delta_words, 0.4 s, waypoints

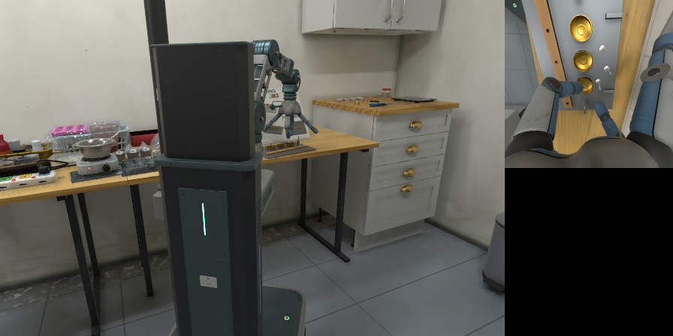R 172 320 1512, 0 100 0, 29 0 96, 35, tips 0 -27 158, 124 0 138, 0 27 158, -124 0 138. Base. Camera 391, -1 31 95, 100 2 0

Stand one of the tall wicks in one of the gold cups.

R left 3 up 6 away 10 cw 4 close 22t500511499i500500500m500489498r501500501 B500500500
